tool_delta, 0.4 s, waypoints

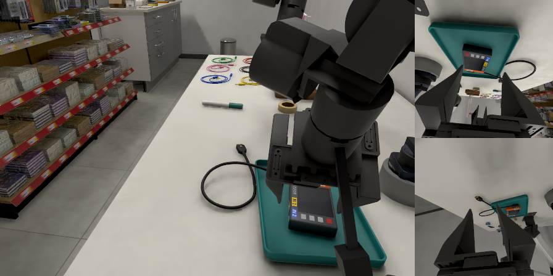R 173 208 685, -23 87 -44, 93 8 -35, 46. L 138 263 290, 11 85 51, -97 -1 24, 75. Camera 347, 0 49 87, 100 0 0

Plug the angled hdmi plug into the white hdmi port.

R500500500500500500500 L517522467500502500500
